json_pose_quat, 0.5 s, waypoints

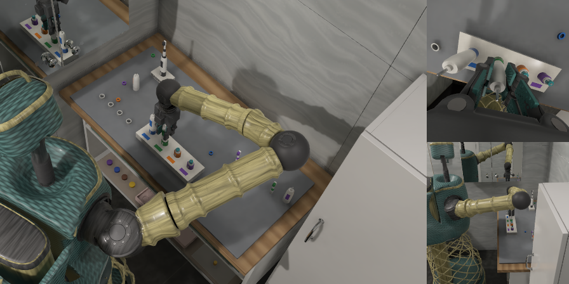R 569 -73 127, 1 1 -100, -24 -97 -1, 24. Base. Camera -406 -568 1688, 54 17 -82, 47 -88 13
{"arm": {"position": [0.569, -0.073, 0.127], "rotation": [0.003, -0.993, 0.120, -0.004], "gripper": 0.024}, "base": [0.000, 0.000, 0.000]}

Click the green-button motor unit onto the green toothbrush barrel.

{"arm": {"position": [0.569, -0.072, 0.106], "gripper": 0.000}}
